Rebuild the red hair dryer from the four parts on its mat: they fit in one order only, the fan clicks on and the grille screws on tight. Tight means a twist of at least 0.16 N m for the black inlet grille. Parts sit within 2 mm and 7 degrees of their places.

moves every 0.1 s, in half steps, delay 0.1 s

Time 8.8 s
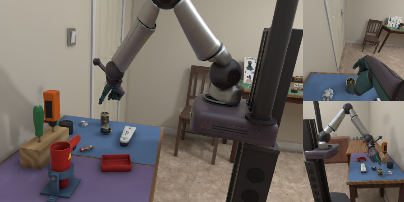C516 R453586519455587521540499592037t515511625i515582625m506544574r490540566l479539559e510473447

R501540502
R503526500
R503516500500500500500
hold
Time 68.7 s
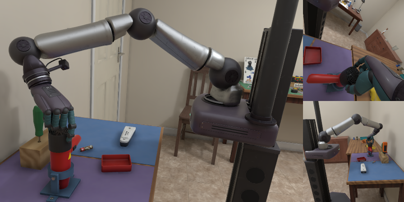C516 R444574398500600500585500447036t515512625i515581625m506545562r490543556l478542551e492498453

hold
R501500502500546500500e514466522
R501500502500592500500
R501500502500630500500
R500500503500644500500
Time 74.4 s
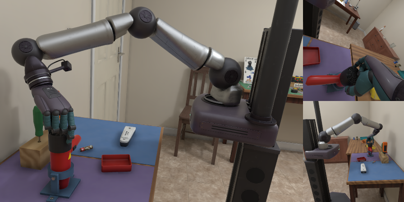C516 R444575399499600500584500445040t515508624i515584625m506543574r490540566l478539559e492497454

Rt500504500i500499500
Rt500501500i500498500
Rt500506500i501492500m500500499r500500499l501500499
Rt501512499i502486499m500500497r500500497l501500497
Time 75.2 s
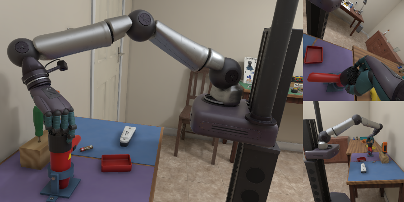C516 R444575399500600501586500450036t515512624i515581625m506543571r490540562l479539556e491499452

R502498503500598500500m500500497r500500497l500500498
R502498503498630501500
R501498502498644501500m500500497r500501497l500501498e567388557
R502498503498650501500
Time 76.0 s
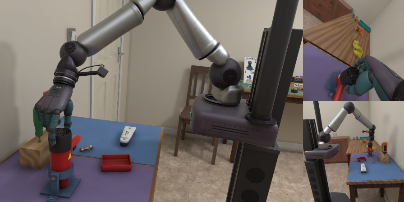C516 R444575398501600501472501404036t515511624i515581625m506543564r490541557l478541552e507473463

R504498505501620502500
R504498505500608503500r499501499
R504498505500598503500e590486346
R502498503501590502500e591506335
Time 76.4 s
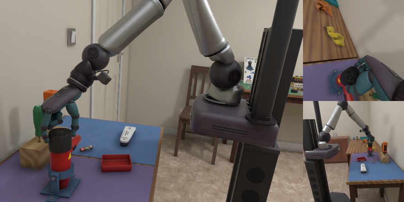C516 R444575399502600500419501442036t515512624i515582625m506544563r490542556l478542551e521464448

R502498503501586502500e595528327
R502498503503592500500e600554316
R502498503504600502500
R502498503506608501500
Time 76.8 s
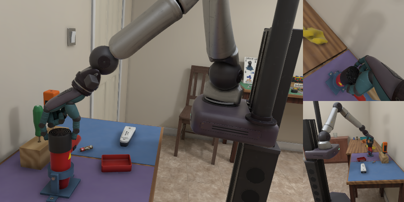C516 R444575399502600498401501488036t516512624i515582625m506544563r490542556l478542551e535466423

R503496500506622501500
R503494500504634502500
R504496499504644502500
R504496499504648502500
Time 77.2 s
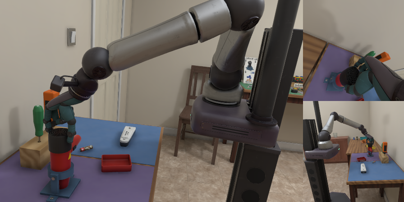C516 R444575399501600498415502552036t517511624i516580625m506544563r490542556l478542551e550485396

R504498499504650499500
R504498499503648498500
R506498501503636498500
R506498501503616498500t501512499i501489499
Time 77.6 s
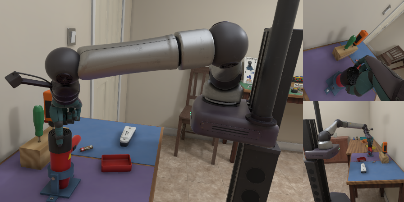C516 R444575399499600498479502598036t514511624i515580625m506544563r490542556l478542551e542506388

R506498501502580496500t501503500i500497500
R506496501502534496500t501498500i500501500
R506496501500466497500t501497500i500503500
R504498499499408498500t501495500i500506500m500500501r500500501e591466465
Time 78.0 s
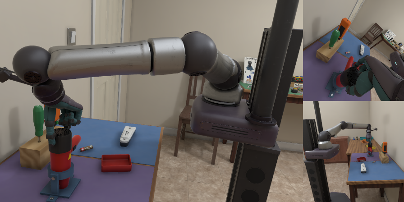C516 R444575399499600500520501598039t513509624i515582625m506544563r490542556l478542551e527513392

R504498499500366500500t501494500i500507500m500499505r500498503l500499504
R504496502503348500500t501497500m500498507r500498506l500499503
R504496502503342500500i500502500m500499507r500499504l501498506
R505498504503340500500m500500506r500500503l501499504
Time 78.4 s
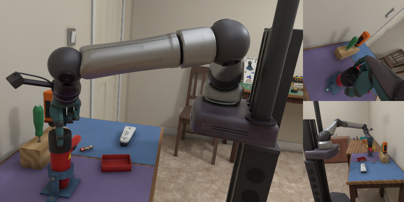C516 R444575399500600498454502589047t515504624i515589625m506543569r490540560l478540554e543504388

R507500502503344500500t500501500m500501504r500500502l500500503
R506502501502350503500r500500502l500500502
R504500499501368504500r500500502
R503496498501386504500r500500502
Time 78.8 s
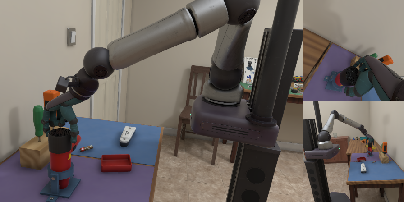C516 R444576400503600499403503525047t515505624i515589625m506544574r490540563l478540558e548482399

R502492496501402504500r500500502e413412667
R502490496500408503500r500500502l501500501e411440669
R500490497500412503500e410462667
R502492499498412501500e413482662
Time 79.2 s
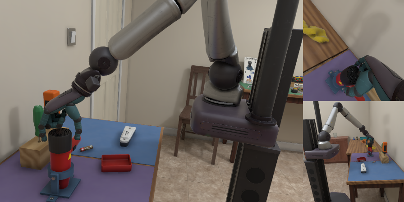C516 R444576399502600501404502471047t515505624i515589625m506544574r490540566l479539560e534465425

R500490500497412502500e420498647
R500492497497402502500e420518640
R500492497496382501500e415540633
R500492497496362501500e406562615
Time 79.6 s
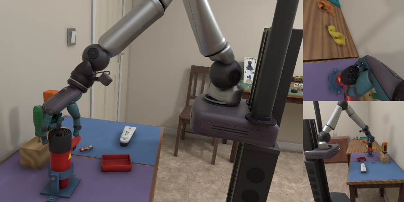C516 R444576399501600502429502429047t515505624i515589625m506544574r490540566l479539560e521464448

R498492501496348501500
R500492503496342501500
R501496504497340500500
R502498506499348498500
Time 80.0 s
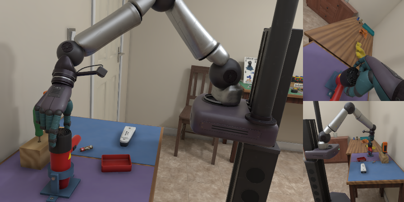C516 R444575398500600501503501400047t515505624i515589625m506544574r490540566l479539560e506474462

R503498508499360498500
R503498508499388498500t500506500i500495500
R502498506500426497500
R502498506500460497500t500505500i500495500
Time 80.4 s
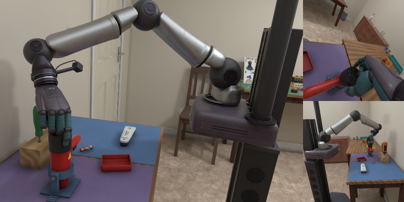C516 R444575398499600500569501427042t515508624i515586625m506544574r490540566l479539560e495490459

Rt500505500i500495500
Ri500495500
Rt500499500i500499500
Rt500505500i501494500r500500499l500500499
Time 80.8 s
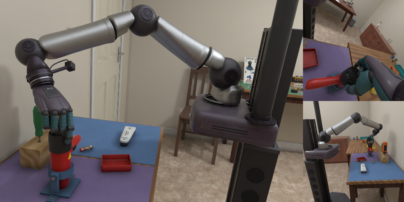C516 R444575399500600500576500436038t515511624i515583625m506544574r490540566l479539560e492495456

Rt500511499i501488499m500500497r500500497l500500497
Rt501516498i502484498
Rm500500497r500500497l501500497
R503498500500506500500t501519498i502480498m500500497r500500497
R503498500500544500500t501526496i502474495m500500497l501501498
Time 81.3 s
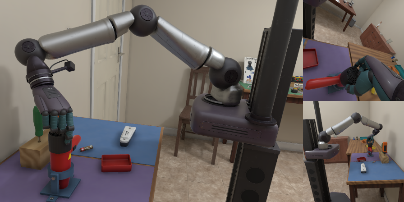C516 R444575399500600501576500436035t515512624i515582625m506544570r490540563l479539556e492495456

R503498500501592502500i502473495m500500497r500500497l500500498e538426541
R501498502500632503500t502528495m500500497l500500498
R501498502498652501500m500500497r500501497l500500498
R501498502498660501500m500500497l500501498e588390514
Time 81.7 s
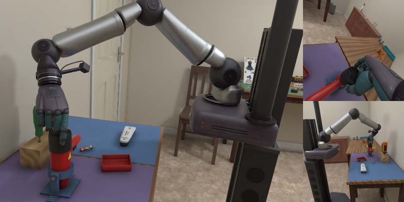C516 R444575399500600501538501408035t515512624i515580625m506544566r490540559l479540554e497486461

R501498504498660501500i503474495r500501498l500501498
R501498504498648501500m500501498r500501498
R502500506500634503500
R502500506501620502500r500501499l500501499
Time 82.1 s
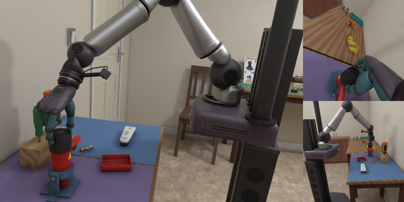C516 R444575398501600500455501410035t514512624i515580625m506544563r490541557l478541552e511470461

R502500506501606502500
R502500503501596502500e585486349
R502500503501590502500
R502500503501588502500e594526328
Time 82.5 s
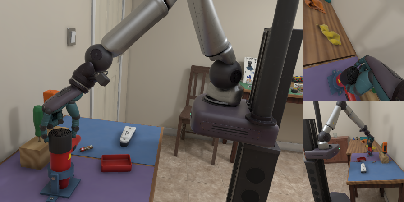C516 R444575399502600500413501451035t515513624i515582625m506545563r490542556l478542551e524463443

R502500503501590502500e599550319
R502500503504594502500e601576318
R502498503504600502500
R501498502506618501500
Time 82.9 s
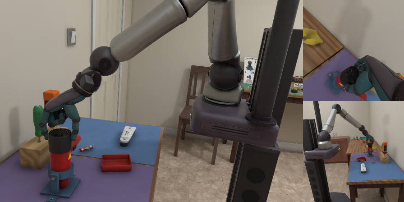C516 R444575399502600498400501499035t517513624i515581625m506545563r490542556l478542551e539468417

R503496500506638501500
R502496499506652501500
R504498499506654501500
R504498499506636501500
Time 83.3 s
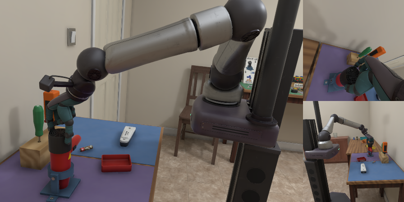C516 R444575399501600498426502567036t517512625i515580625m506545563r490542556l478542551e550491392

R504498502504612499500
R504498502504586499500
R507498502503568498500
R507498502502548499500
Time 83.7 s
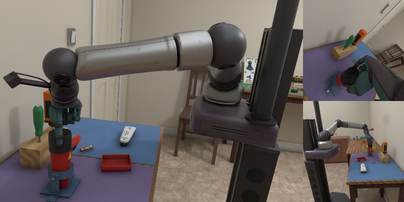C516 R444575399499600499477501597035t512512624i516580625m506545563r490542556l478542551e541507388

R507498502500532497500
R503498500500488500500t508528495r499501499
hold
hold
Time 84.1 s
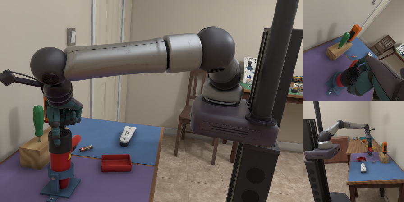C516 R444575399498600499489501599035t512512624i516580625m506545563r490543556l478542551e536509389

R503498500
hold
R503498500500510500500
R503498500500530500500
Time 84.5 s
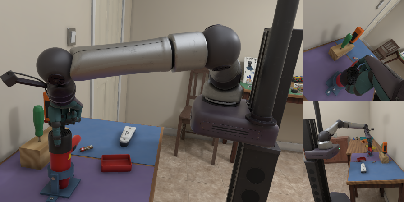C516 R444575399499600499483501599036t515512624i515580625m506545563r490543556l478542551e538508388

R503498500500548500500
R503498500500558500500t507529495
R504498502500552500500
R504498502500536500500t511528495
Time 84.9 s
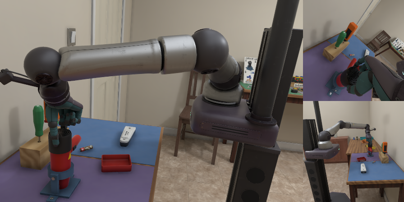C516 R444575399498600499506501600035t510513624i517581626m506545563r490543556l478542551e533510390

Rt515528495
hold
Rt518528494i498473494
hold
Rt516523497i499477496
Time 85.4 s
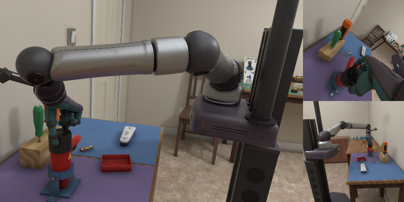C516 R444575399498600500516501599035t508513624i518581626m506545563r490543556l478542551e529512392

Rt506509500i499492499
Rt499499500i502501500
Rt498497500i502503500
Rt499495500i501504500
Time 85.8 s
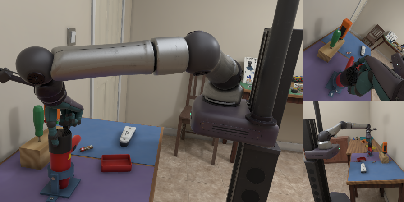C516 R444575399498600500517501599037t507511624i518583626m506545563r490543556l478542551e529512392

Rt504491500i500507500m500499505r500499502l500499501
Rt506495500i498506500m500500506r500498506l501498505
Ri498502500m500500506r500499504l501499504
Rt504501501i498499500m500500506r500499506l501499506
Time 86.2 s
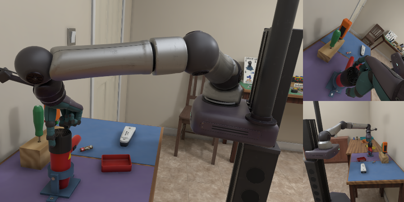C516 R444575399498600500518501598048t512504624i517590626m506544568r490541559l478540554e528512392

R504490502m500499505r500499505
R503482500t502501500i499499500r500499505l501499503
R503470500r500500502l500500501
R501458502m500500501r500500501l500500501
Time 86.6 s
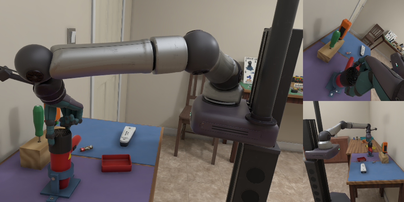C516 R444574399498600500518501598045t515505624i515588626m506543574r490540565l479539559e528512392

R501444502
R502430503t500495500i500505500e502476509
R506416505489500498500t500494500i500506500e504458515
R510406510475500496500e510436523
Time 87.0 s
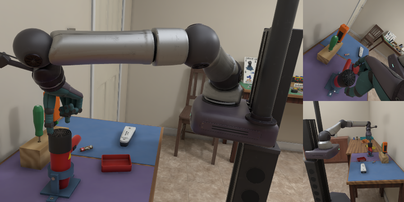C516 R444565399498600499518501598049t515503624i515591626m506543574r490540566l478539559e528508393

R520406517459500498500
R531408524450498500500
R540422527451498501500
R543438528457500502500
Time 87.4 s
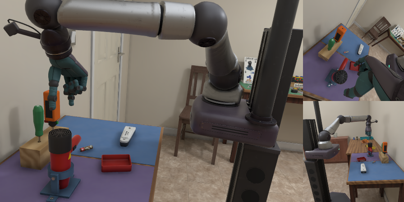C516 R447551401499598478518522596054t515500624i515594626m506543574r490540566l478539559e532495397

R538458524468500501500
R530474517477500500500
R518486511487500500500
R512494506
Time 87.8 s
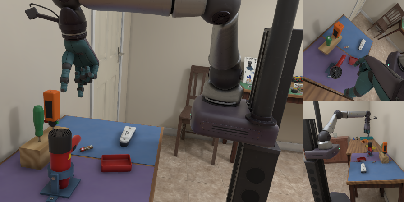C516 R452544403499592461517538591054t515500624i515594626m506543574r490540566l478539559e539482402

R505496504
hold
hold
hold
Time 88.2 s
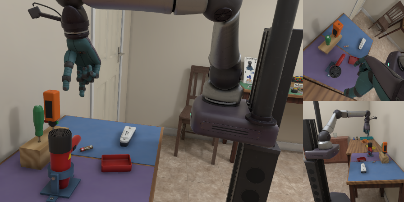C516 R453543404499591460518540590054t515500624i515594626m506543574r490540566l478539559e540481403

hold
hold
hold
hold
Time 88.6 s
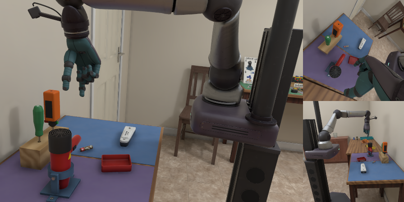C516 R453543404499592460518540590054t515500624i515594626m506543574r490540566l478539559e540481403

hold
hold
hold
hold
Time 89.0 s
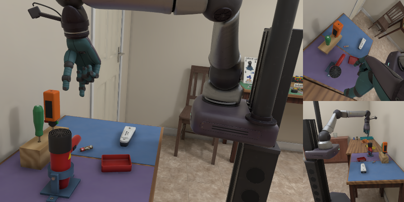C516 R453543404499592460518540590054t515500624i515594626m506543574r490540566l478539559e540481403

done
